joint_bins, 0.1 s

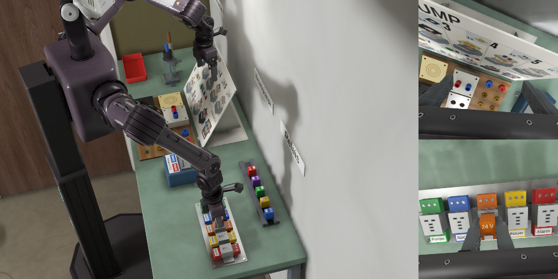R joints 7 119 -57 121 -31 1 122, 257 -495 57, 7 -2 -100, -27 -96 0, 21. L joints 121 10 -114 84 -76 33 161, 512 25 267, 0 0 -100, 0 -100 0, 110. Torso joints 741. Base. Camera -223 -1525 1451, 31 67 -67, 88 -48 -7

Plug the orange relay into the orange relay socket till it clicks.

128 128 128 128 128 128 128 83 128 128 128 128 128 128 128 255 128 128 128 128
